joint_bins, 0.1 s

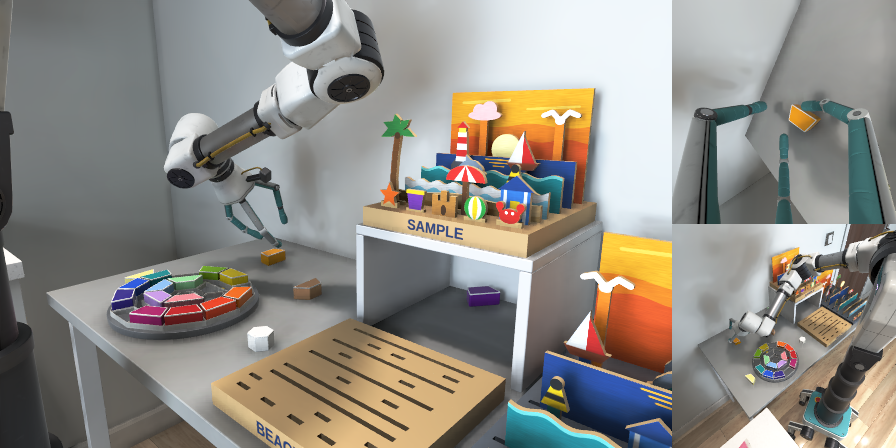R joints 67 16 -111 91 24 -79 -56, 660 -5 69, 63 -18 -75, -67 36 -65, 60, tips 0 -36 200, 32 18 199, -31 18 199. Torso joints 496. Base. Camera -278 -513 346, 91 35 -24, 35 -94 -2

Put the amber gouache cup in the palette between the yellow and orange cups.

130 126 139 116 157 130 116 88 128 128 128 128 128 128 128 128 128 128 128 128 128
